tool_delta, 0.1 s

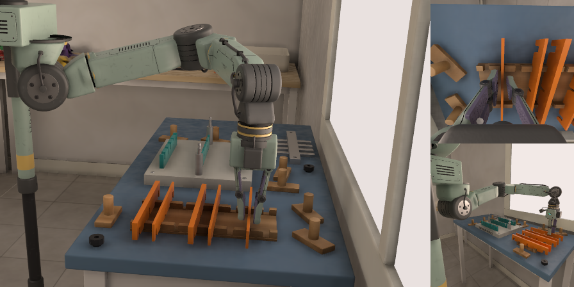R 80 421 963, 0 100 0, -100 0 8, 17. Base. Camera 468, 1 29 96, 100 -4 0

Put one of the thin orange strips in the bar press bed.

R500500506500500500483 B500500500
